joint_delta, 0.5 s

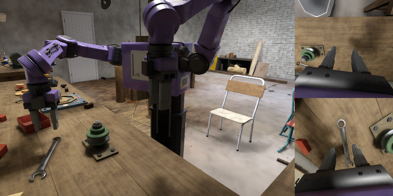R joints 105 20 70 70 -42 -97 31, 597 -103 99, 0 0 -100, -70 71 0, 46. L joints 166 22 10 108 -5 -75 8, 464 264 215, 0 0 -100, 51 86 0, 44. Torso joints 754. Base. Camera 876 499 379, -79 -53 -30, -55 83 -1

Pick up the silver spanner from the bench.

R459449493427481528470500 L498500500498500500500500 B500500500
